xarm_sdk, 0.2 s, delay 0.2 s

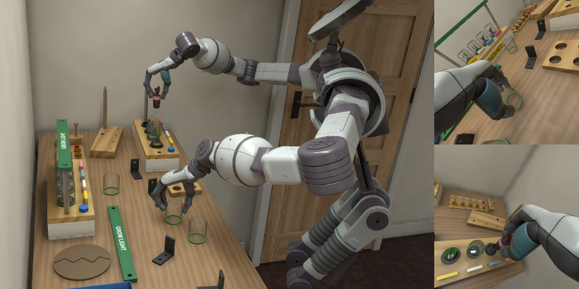R 775 -192 1119, -1 1 -100, 99 -16 -1, 28, tips 21 32 154, 33 81 155, 9 81 154. L 570 351 916, 0 0 -100, -99 10 0, 50, tips 21 -23 153, 33 -93 154, 9 -93 154. Base. Camera 326 1684 1732, 8 -92 -39, -99 -13 9
right.set_servo_cartesian([774.6, -191.7, 1119.2, -179.5, -0.7, 80.8])
right.set_gripper_position(200)
right.move_thumb(21.2, 32.5, 153.7)
right.move_index(33.2, 81.3, 154.5)
right.move_middle(9.2, 80.5, 154.3)
left.set_servo_cartesian([570.0, 351.5, 916.2, -180.0, 0.2, -96.0])
left.set_gripper_position(355)
left.move_thumb(21.4, -23.1, 152.9)
left.move_index(33.3, -93.5, 154.3)
left.move_middle(9.2, -92.9, 153.7)
base.move(0.0, 0.0, 0.0)

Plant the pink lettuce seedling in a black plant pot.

right.set_servo_cartesian([823.6, -259.7, 1069.4, -179.9, -0.3, 71.2])
right.set_gripper_position(179)
right.move_thumb(21.3, 33.7, 153.2)
right.move_index(33.2, 79.3, 154.5)
right.move_middle(9.2, 80.1, 154.2)
left.set_servo_cartesian([570.0, 351.5, 915.9, -180.0, 0.2, -96.0])
left.set_gripper_position(250)
left.move_thumb(22.4, -32.4, 151.4)
left.move_index(32.6, -87.9, 153.6)
left.move_middle(9.2, -88.7, 152.8)
base.move(0.0, -0.2, 0.0)
